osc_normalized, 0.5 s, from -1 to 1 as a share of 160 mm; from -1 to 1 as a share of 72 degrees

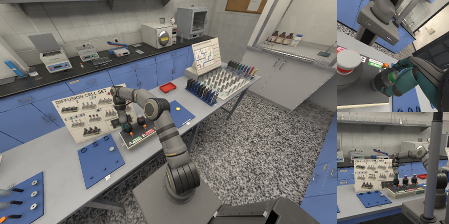R 487 58 125, 0 0 -100, -87 50 0, 47, tips 13 10 104, 18 69 106, 3 69 105. Base. Camera 3 109 697, 54 -42 -73, -61 -79 0

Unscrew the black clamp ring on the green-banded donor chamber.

[-0.001, -0.001, -0.001, 0.003, -0.003, 0.002, 0.21, 0.001, -0.064, 0.017, 0.009, 0.034, 0.006, -0.005, 0.020, 0.005, 0.000, 0.000, 0.000]
